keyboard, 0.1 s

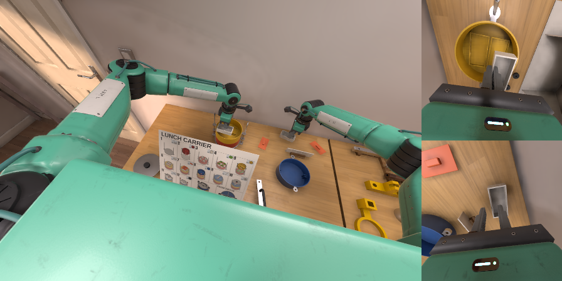R 470 679 479, -1 100 -1, 51 1 86, 26. L 82 598 478, 0 100 0, -36 0 -93, 2. Base. Camera 738, 0 84 54, 100 0 0

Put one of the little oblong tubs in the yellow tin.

L> d4 f10 e1 x2
